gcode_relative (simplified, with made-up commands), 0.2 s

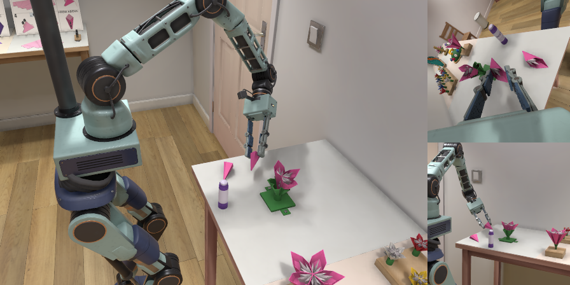R 453 -101 87, -39 -72 -57, -58 68 -45, 34. Base. Camera 38 -887 725, 27 78 -57, 95 -32 1

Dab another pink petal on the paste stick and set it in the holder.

G91 G1 X-17.1 Y-10.8 Z15.2 A-8.4 B-12.7 C-4.9 S34.4
